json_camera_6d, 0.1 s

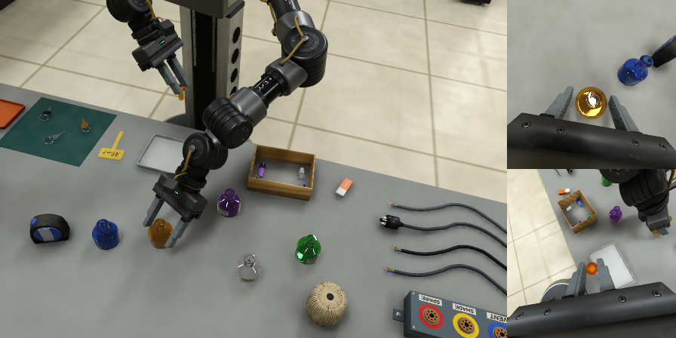R -174 -198 963, 44 77 47, -47 64 -61, 21. L -206 137 892, -51 83 21, -73 -55 40, 66. Camera 1613, 8 -66 -75
{"right": {"position": [-0.174, -0.198, 0.963], "rotation": [0.767, -0.052, -0.639, -0.466, 0.639, -0.612], "gripper": 0.021}, "left": {"position": [-0.206, 0.137, 0.892], "rotation": [-0.446, -0.049, -0.894, -0.735, -0.550, 0.397], "gripper": 0.066}}

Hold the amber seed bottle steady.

{"right": {"position": [-0.174, -0.199, 0.963], "rotation": [0.767, -0.053, -0.640, -0.466, 0.639, -0.612], "gripper": 0.000}, "left": {"position": [-0.206, 0.141, 0.897], "rotation": [-0.446, -0.050, -0.894, -0.735, -0.549, 0.397], "gripper": 0.066}}
